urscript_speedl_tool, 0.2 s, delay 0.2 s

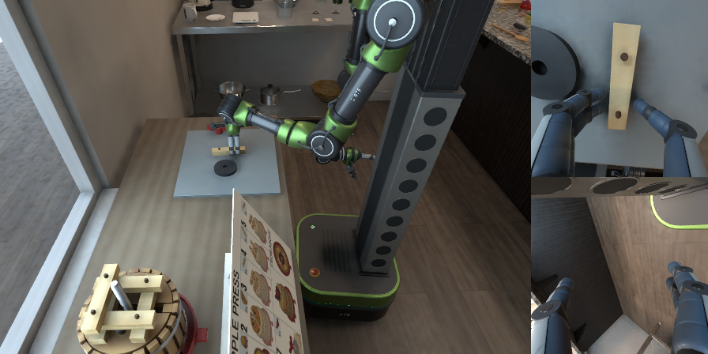R 473 1016 1202, 76 64 8, -65 75 12, 126, tips 0 -75 146, 12 74 147, -12 74 147. L -122 793 1055, 0 100 0, -10 0 100, 37, tips 0 28 145, 12 -26 146, -12 -26 147. Base. Camera 1604, 0 67 75, 100 0 0

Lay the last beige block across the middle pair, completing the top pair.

speedl(in_tool([0.000, 0.000, 0.000, 0.00, 0.00, 0.00]), a=5) # right
rq_move(0) # right
set_thumb([0.000, 0.000, 0.000]) # right
set_index([0.000, 0.000, 0.000]) # right
set_middle([0.000, 0.000, 0.000]) # right
speedl(in_tool([0.000, 0.000, 0.000, 0.00, 0.00, 0.00]), a=5) # left
rq_move(209) # left
set_thumb([0.000, -0.016, 0.000]) # left
set_index([0.000, 0.015, 0.000]) # left
set_middle([0.000, 0.015, 0.000]) # left
set_base([0.000, 0.000, 0.00])
